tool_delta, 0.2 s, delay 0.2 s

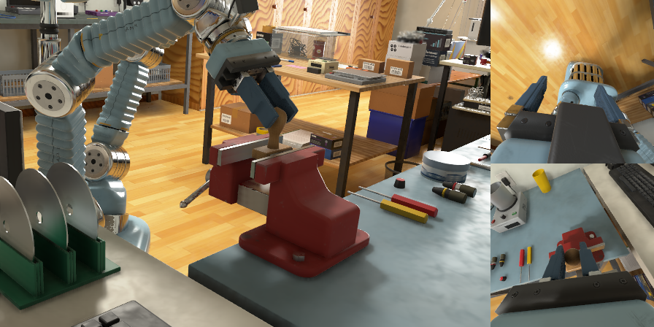R 62 172 755, 57 61 -55, -74 9 -67, 29. L -4 279 1515, 0 100 0, 6 0 -100, 94. Camera 350, 3 31 95, 100 -8 0

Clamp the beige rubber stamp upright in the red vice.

R469505522501500500471 L500500500500500500500
